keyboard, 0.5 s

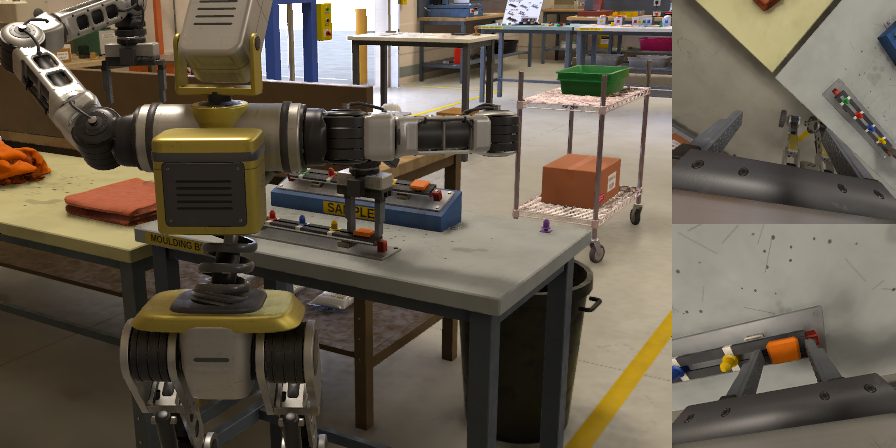R 52 517 1782, 0 100 0, 83 0 -55, 58. L -456 256 1970, 0 100 0, 100 0 -7, 110. Base. Camera 569, -1 27 96, 100 2 0

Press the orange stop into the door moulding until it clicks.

R> d2 r39 s1
